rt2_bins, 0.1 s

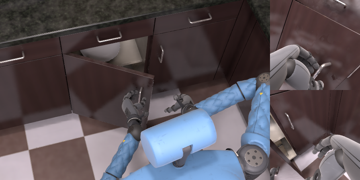R 598 -161 578, 38 49 -78, 54 -81 -24, 63, tips 16 7 124, 27 86 125, 6 87 125, -16 87 121. L 697 -41 536, 57 -71 -42, -78 -62 0, 30, tips 17 -23 123, 26 -70 125, 6 -69 125, -15 -70 121. Camera -203 326 2255, 47 -18 -86, -28 -96 5

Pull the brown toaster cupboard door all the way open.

0 128 128 128 128 128 128 87 128 128 128 128 128 128 128 128 128 128 128 128 129 127 128 128 128 128 196 128 127 128 128 129 128 128 130 128 128 130 128
